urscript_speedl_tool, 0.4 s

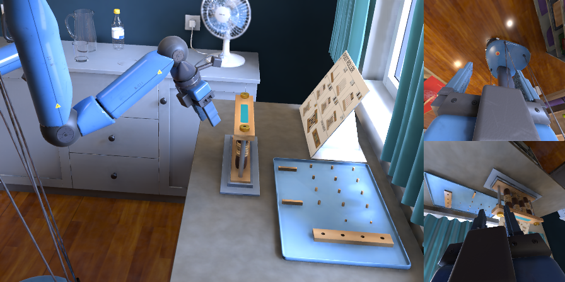R 18 568 1205, 43 88 21, -58 9 81, 41. L -487 687 1487, 0 100 0, 67 0 -74, 94. Base. Camera 832, 2 47 88, 100 -4 0

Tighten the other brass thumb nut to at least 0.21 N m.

halt
